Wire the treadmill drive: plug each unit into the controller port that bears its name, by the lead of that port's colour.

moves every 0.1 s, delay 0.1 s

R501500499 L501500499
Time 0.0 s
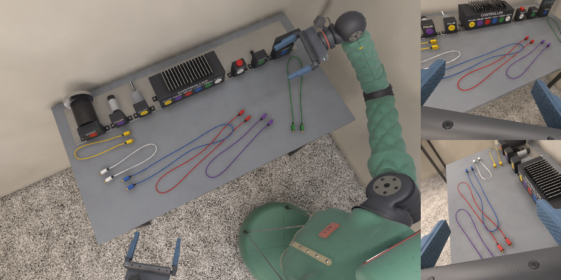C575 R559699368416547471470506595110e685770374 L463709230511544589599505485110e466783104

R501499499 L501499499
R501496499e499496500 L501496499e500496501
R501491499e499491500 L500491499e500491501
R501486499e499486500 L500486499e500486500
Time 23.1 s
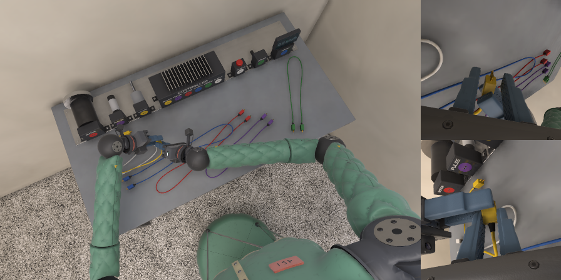C575 R447770316424551539563571531017e614749304 L447770320564571531563429532028e413755180

L494492496500501501500
R503501503501500498500 L488488494500502502500
R505502509503500494500 L485487494499505503500
R508504516505500489500 L484491496498509505500
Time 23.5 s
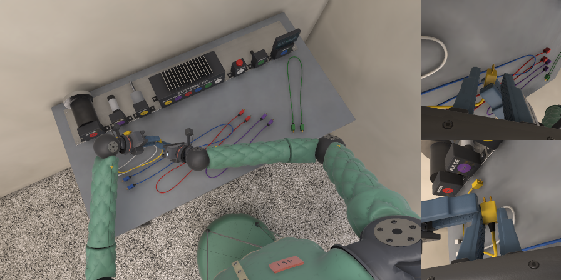C575 R448770318425553540566568533017e614748306 L443766318563572529566431530028e409752179

R512505523507500485500 L486497499497513508500
R514506526507500483500 L489503501497515510500
R515506528508501482500 L490504501498516512500
R515506528509501481500 L489504502498516512500e488485525
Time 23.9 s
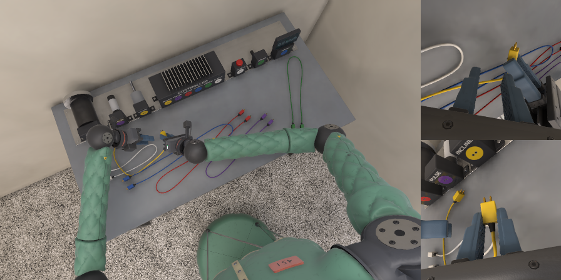C575 R452773328439563547579548539017e611740315 L437767319557581513579441518028e401745187

R515505528509500481500 L488505502499516512500e490486525
R514504527508500481500 L489505503499517512500
R514504528508500482500 L489505503500517512500
R513505529508500482500 L489504503501517512500
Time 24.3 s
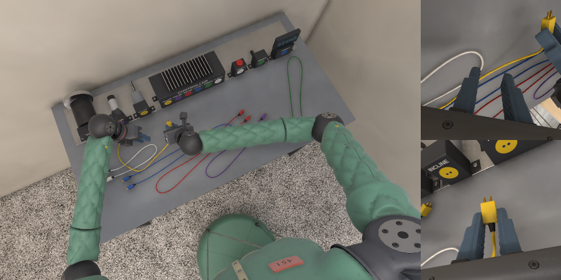C575 R457775340456571556588520543017e606733324 L432768320544590500590456499028e396739196

R511507529507500484500 L489505503502516512500
R505510527505501488500 L489504504503516512500
R499512526503501493500 L488504504503516511500
R495511523502500497500 L488504504503517511500
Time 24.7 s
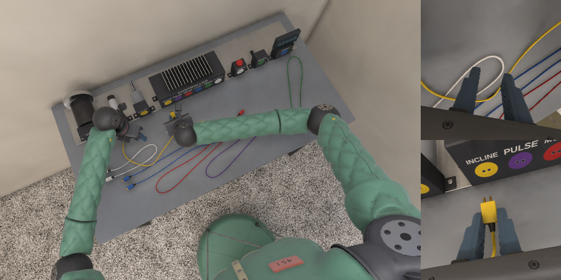C575 R459779352469572562590501544017e601729328 L427770321528596494593471476028e392733201

R494508517 L488504505504517511500
R496504510 L489504506505516511500
R498502504 L489504506506516510500e495492505
R500500501 L489503506507517510500
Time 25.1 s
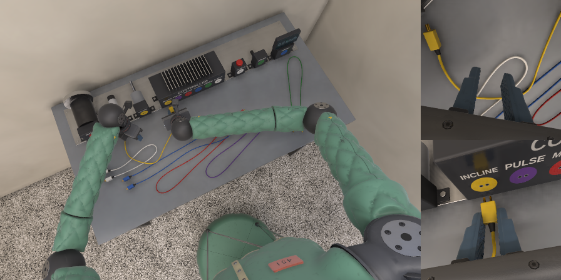C575 R457781357470572562590500544017e599728329 L422772324512599495587488453028e388728204

L489503506507517510500
L489503506507516510500
L490504507508516509500
L490503507509517508500
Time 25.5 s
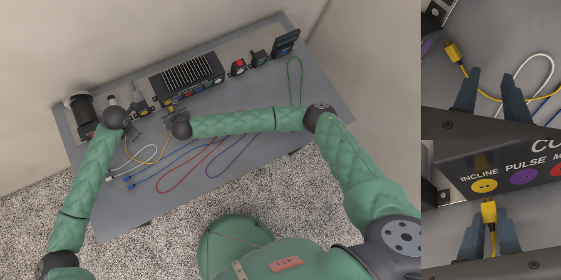C575 R457781357470572562590500544017e599728329 L417774327497600504574505433028e385725203

L490503507509516507500
L490503507509516507500
L491503508509516506500
L493502506508514505500
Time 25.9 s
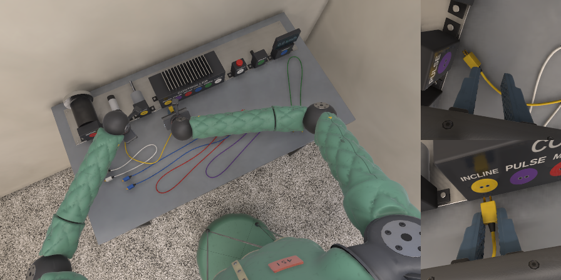C575 R457781357469572562590500544017e599728329 L413775330490598518556520419028e381721200

L495501504507510504500
L498501502505506502500
hold
L500500500
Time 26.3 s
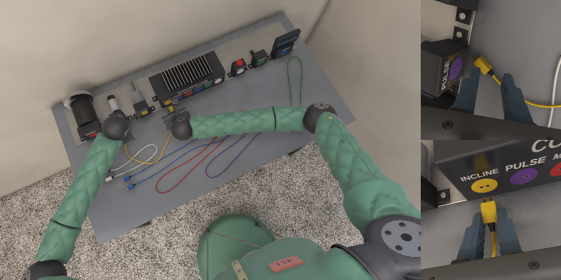C575 R457781357470572562590500544017e599728329 L411775331488596525546528416028e379720197

hold
hold
R499500503
R497500506
R497499507
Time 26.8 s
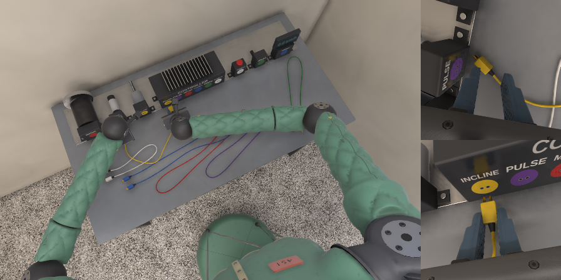C575 R456781359469572562590500544017e598728329 L411775331489596525547528416028e379720197

R498500506
R498500507
R497500507
R497500509500500500500
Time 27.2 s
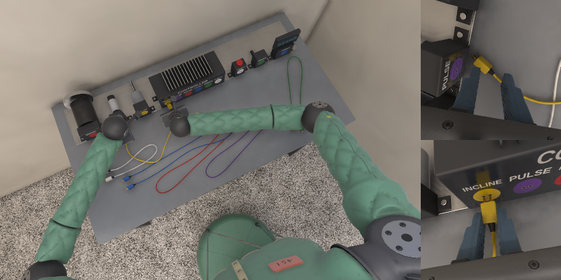C575 R455781360470573562590500544017e597727329 L411775331488596525547528416028e379720197

R495500513
R494501516
R493501518
R493501517
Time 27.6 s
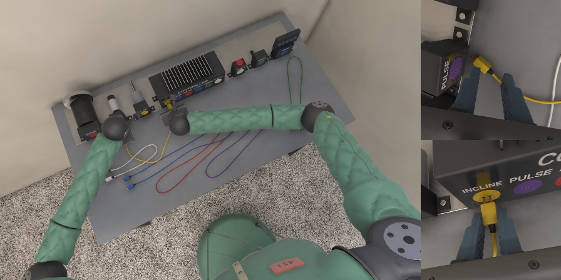C575 R455781362470573561590500544018e596727330 L411775331488596525547528416028e380720197

hold
R499498503
R501498498
R502498497
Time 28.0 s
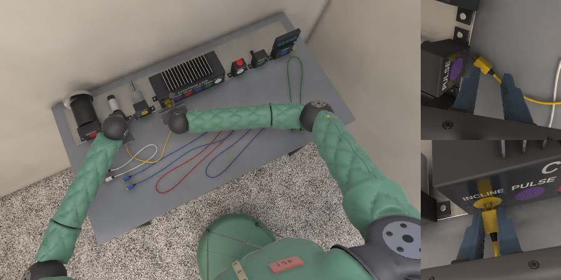C575 R454781363470573562590500544017e596727330 L411775331489596525547528416028e379720197

hold
hold
R501499499
hold
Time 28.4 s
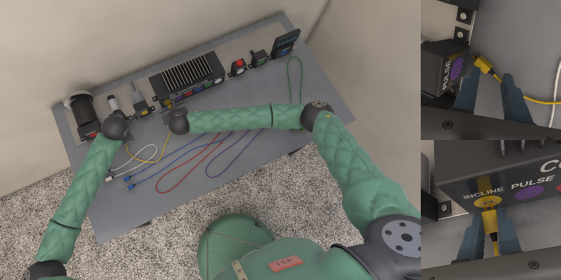C575 R454781362470572562590500544017e596727330 L411775331489596525547528416028e379720197

hold
R501499500498500499500
R500499500496500498500
R500498500494500497500
R500499500494500497500
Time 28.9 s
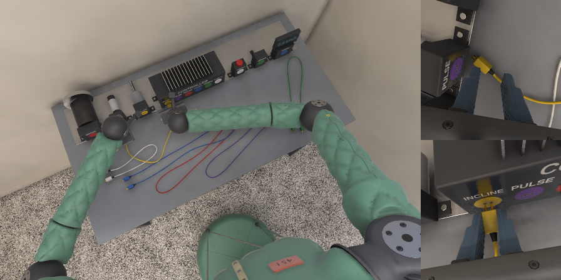C575 R454781362472576559590500544017e595726331 L411775331489596525547528416028e379720197

R500499502
R499500505
R498501507
R497502509
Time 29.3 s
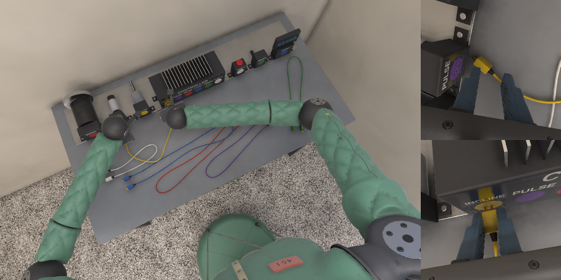C575 R454780363473579556590499544017e594725331 L411775331489596525547528416028e379720197

R495502512
R495502512
R496502510
R497502509
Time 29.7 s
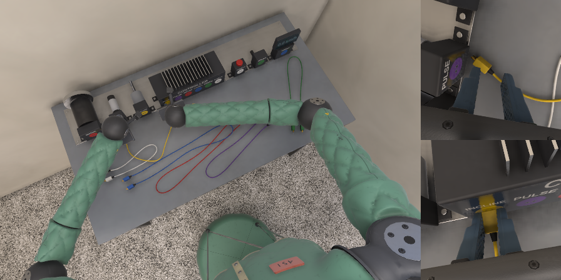C575 R453780364473579555590500544017e593724332 L411775331488596525547528416028e380720197

R499502505
R501501500
R501501498
hold
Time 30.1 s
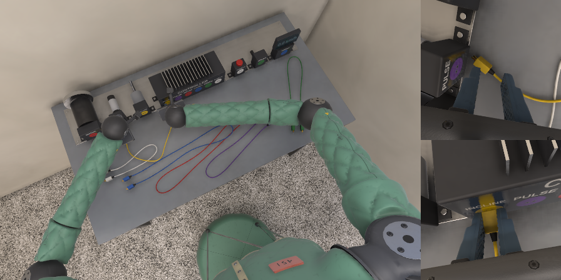C575 R453780364473578556590499544017e594725332 L411776331489596525547528416028e379720197

hold
hold
R501501499500500500514
hold
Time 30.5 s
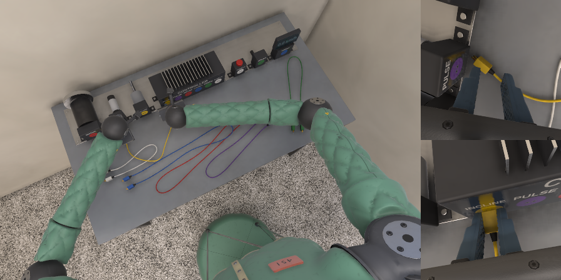C575 R453780364473578556590500544022e594725332 L411775331489596525547528416028e379720197

R501500499
hold
R501499499500500500517 L500500498
R503496496 L493498489
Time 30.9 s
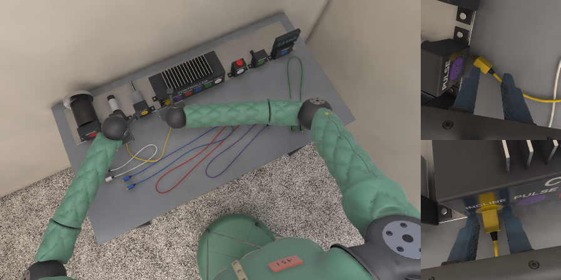C575 R453780364473578556590499544048e594725332 L411775331489596525547528416028e379720197

R504491492 L484496477
R503484486500501500500 L474493465e484489465
R499480481500502501500 L469492458e482485458
R488483477501504501500 L465491454e480480454
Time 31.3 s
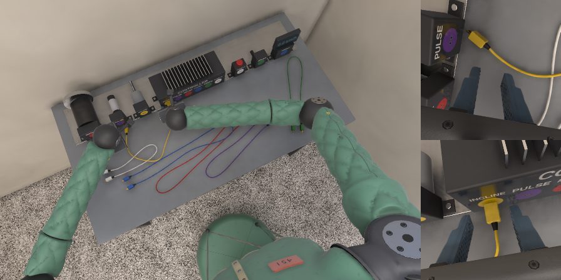C575 R454775359473578557590500543048e594724332 L402773318488596526547528416028e374716183

R475490475502506501500 L465491453
R462497473502508500500 L464492452
R456501474502510500500 L464492452
R453503474503511501500 L466492453
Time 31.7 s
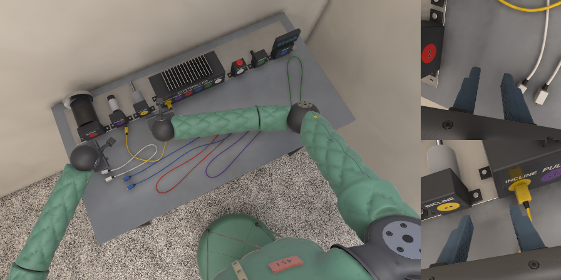C575 R440772349479576561594500533048e577728327 L387770298488596525547528416028e366704162

R453503474503511501500 L466490455
R453503473503511501500 L466491454
R454503473503510501500 L467491455
R456503475503510501500 L473493461
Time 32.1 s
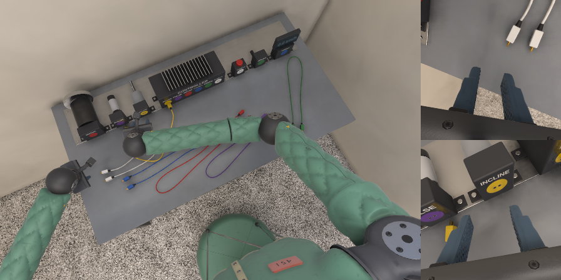C575 R421774338488574567598500518048e553732317 L374766280489596526546528416028e362689144

R460502477503509501500 L479494470
R469501482502507500500 L489497483
R480501488501504500500 L496498494
R491500495
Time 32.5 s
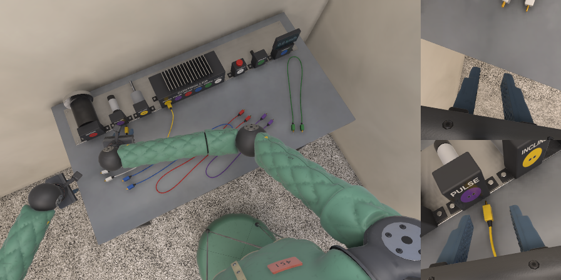C575 R408775330495572570600500508048e536731308 L368764271489596526546528416028e361681136

hold
L502500499
hold
hold
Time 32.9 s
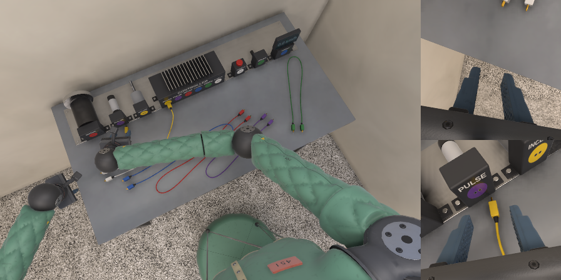C575 R407775329495572570600500508048e535731307 L368764271489596525547528416028e361681136

hold
R502500500 L502500500
hold
R502500500
hold
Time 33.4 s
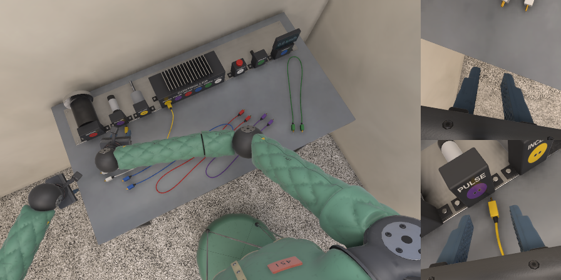C575 R407775330495572570600500508048e535731308 L368765271489596525547528416028e361681136

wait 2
R501504502501500500486
R501509505
R502516508500499500500
R501520510
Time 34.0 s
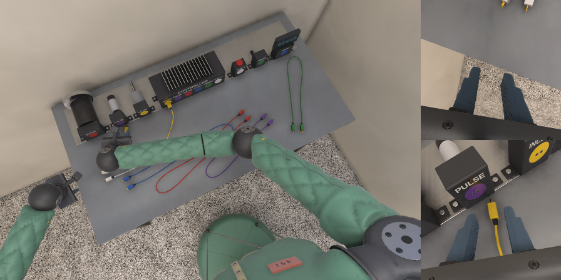C575 R407778331495571570600500508034e535731307 L368765271489596525547528416028e361681136

R501522511500499501500
R500518508
R502513506
R501508503
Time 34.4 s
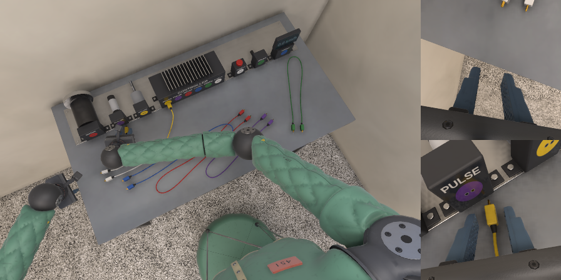C575 R407786335493571570600500509034e535733306 L368765271489596525547528416028e361681136

R501504502
hold
hold
R501499499500500500466
hold
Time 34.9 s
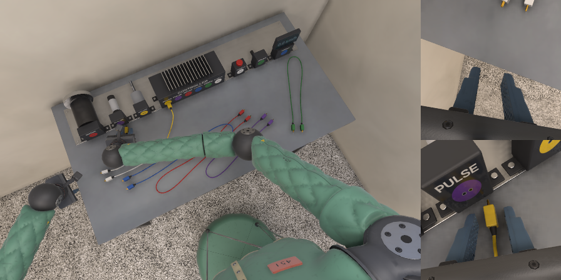C575 R407787336493571570600500509034e535733306 L368765271489596525547528416028e361681136

hold
R502500500
hold
hold
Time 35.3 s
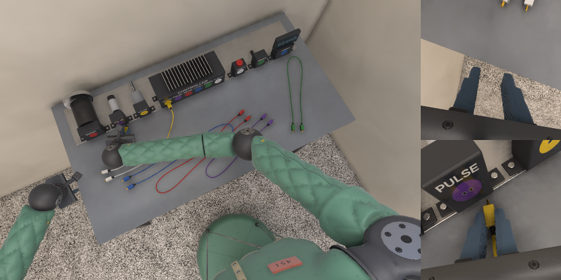C575 R407787336494571570600500509012e535733306 L368765271489596525547528416028e361681136

hold
R503497496
R506495492
R513493488500498500500
R521492487500495500500
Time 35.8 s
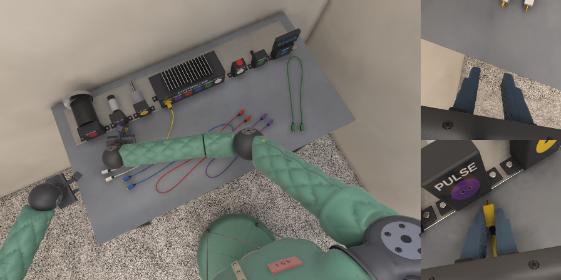C575 R408786334493571570600500509012e538734307 L368765271489596525547528416028e361681136

R531493489500492500500
R539495490500489500500
R545497491500487500500
R547498492500487500500
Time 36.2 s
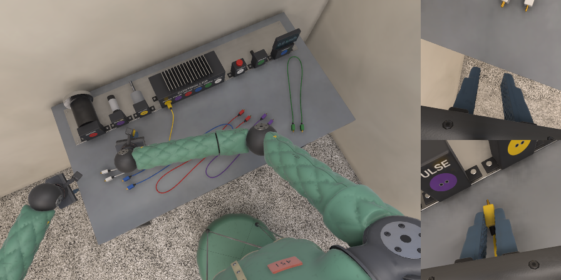C575 R421783330484571569598500522012e557736315 L368765271489596525547528416028e361681136

R547498493500487500500 L501500500
R543499492500487500500
R537503494500489500500
R526508496500493500500
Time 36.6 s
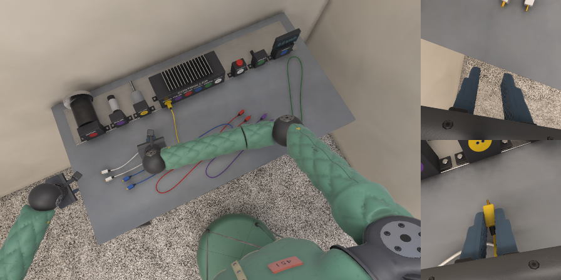C575 R439782327472571564592500540012e579735322 L368765272489596525547528416028e361681136

R515511497500496500500
R506511499
R502507500
hold
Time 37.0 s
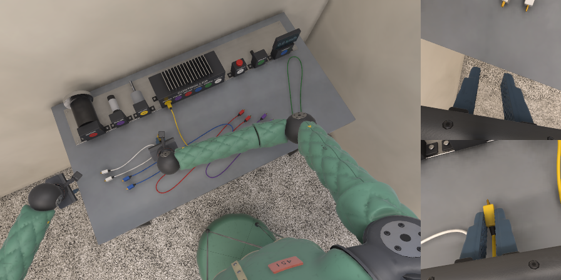C575 R444786326469571563590500544012e583735322 L368765272489596525547528416028e361681136

hold
hold
R501500500500500500519
hold
hold
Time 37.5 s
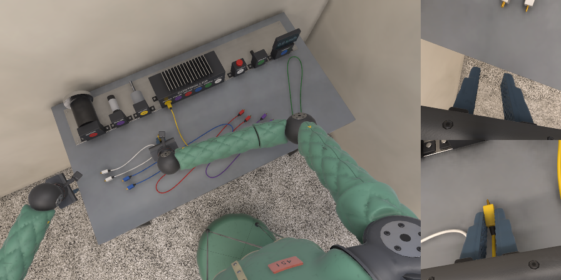C575 R445787326469571563590500544020e583735322 L368765272489596525547528416028e361681136

hold
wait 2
R503498497 L504500501500499500500
R505493493 L509500505499496500500
R507487487500500501500 L516502511498491500500
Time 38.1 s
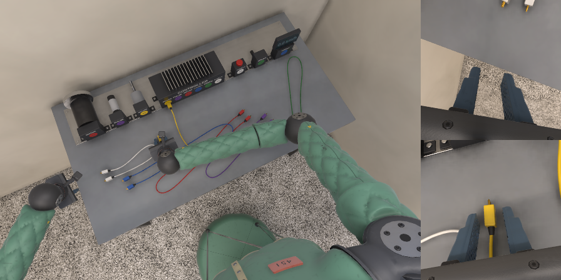C575 R445786326469571563590500544031e584735322 L369765272488596525548527416028e361683138

R509481482499500502500 L524503517498486499500
R510479480497500506500 L532504522497483498500
R510481482495500511500 L534504524497481498500
R509486485493500515500 L536505525497480498500
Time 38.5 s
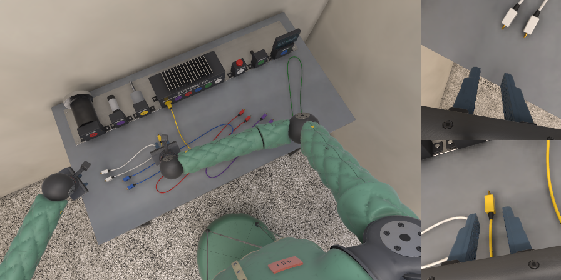C575 R448779319465571561589506544031e590736322 L378766280486597519564523427028e363695149

R508488488492500517500 L537506525497480498500
R507490489492500518500 L536505525497480498500
R507489489492500519500 L536505524498480498500
R508489488492500519500 L537505525498480497500
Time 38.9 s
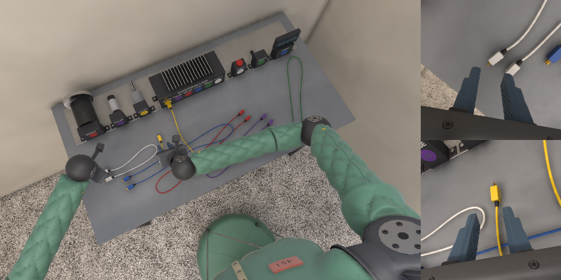C575 R451774314448568553585532542031e602739318 L392768290485598511583518447028e369710165

R507488489492500519500 L537505525498480497500
R507489490492500518500 L536505525498480497500
R508489489492500518500 L537506525498480497500
R507490491493500516500 L536505525499481497500
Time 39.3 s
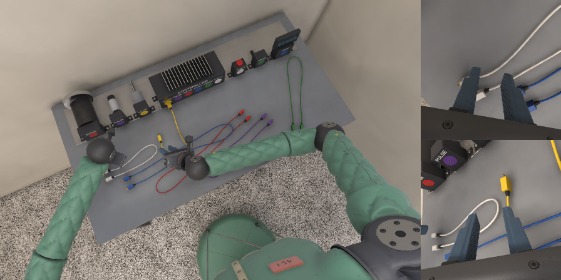C575 R454769310432558545573558536031e615742313 L407771301488599504595513473028e378722181

R505493493495500512500 L537505525499480497500
R503496496497500507500 L537505525500480497500
L536505525500481496500e522515535
R501500499500500501500 L537505526500480496500e519509535
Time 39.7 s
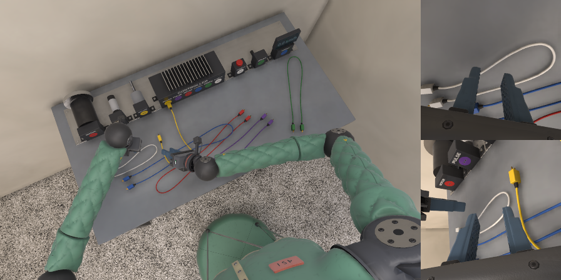C575 R456766307424551541564570531031e620744309 L421773312492600500600508500028e387731195

L537505527500480496500
L536505525501481497500e523510531
L535504524501482497500e517504530
L528503520501484497500e514502525
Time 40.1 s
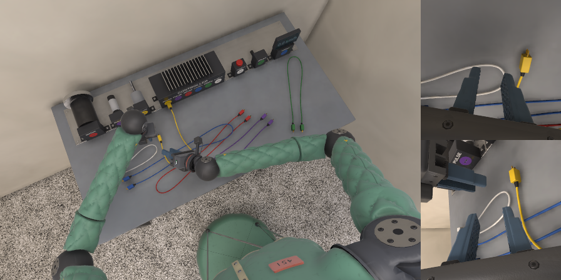C575 R456766308424551541564570531031e621744309 L436775324497600499596503528028e395734208

L521503514501489498500
L512502508501494499500
hold
L501500500500499500500
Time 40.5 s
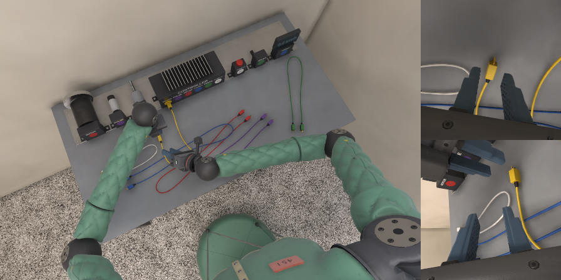C575 R456766308424551541564570531031e621744309 L443776330500600500591500542028e399735213

hold
hold
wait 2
R499500499 L499500498
hold
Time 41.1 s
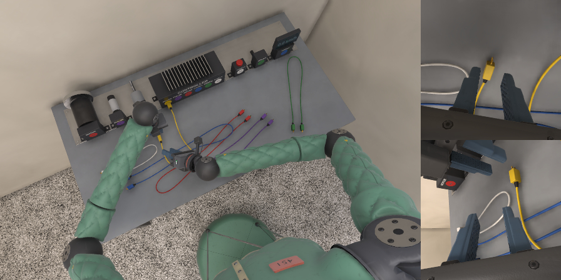C575 R456766308424551541564570531031e620744309 L443776329500600500591500542028e399735213

hold
hold
L501508499500502500500
L502516499500504500500
L502524498501505500500
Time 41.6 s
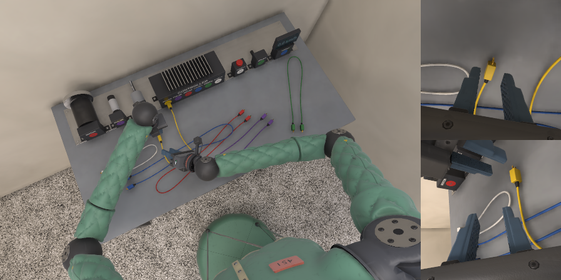C575 R456766308424551541564570531031e620744309 L443778329500600500592500540028e399736212

L502527498501505499500
L502524498
L501515500500501500500
L500507500
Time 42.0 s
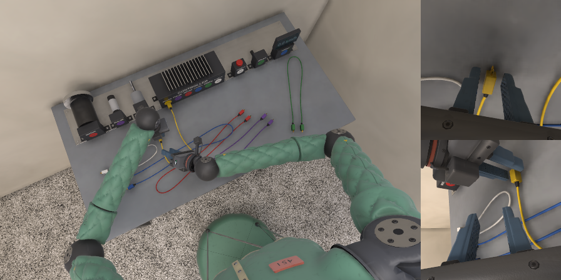C575 R455766308424551541564570531031e620744309 L443787329501600500594499535028e400737211

hold
hold
L501500499500500500472
hold
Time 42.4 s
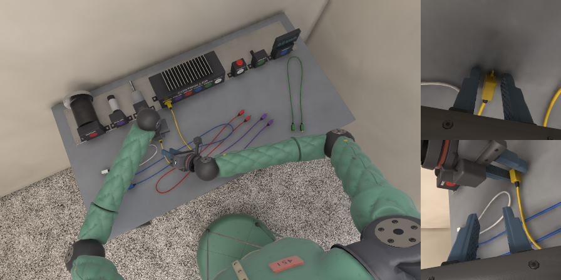C575 R455766308424551541564570531031e620744309 L443789329500600500594500535028e400737211

hold
hold
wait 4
L500495499
L500489499
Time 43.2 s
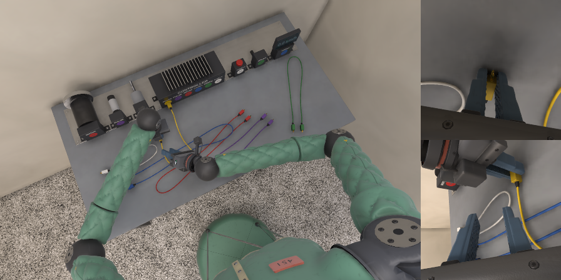C575 R455766308424551541564570531031e620744309 L443789329500600500594500535012e400737211

L501483498501500498500
L502480497502499494500
L502483495504498489500
L503487493505498485500
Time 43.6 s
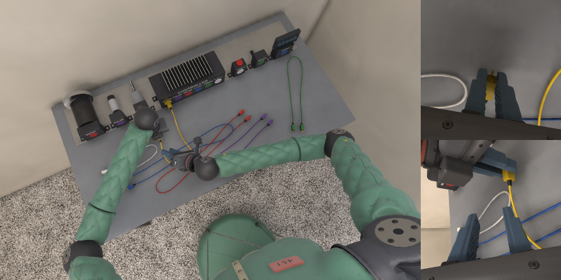C575 R455766308424551541564570531031e620744309 L444781328506600502593494536012e398737208

L503490491506498483500e499510473
L504490491507498482500
L504491491508497482500
R501500499 L504491492508497482500
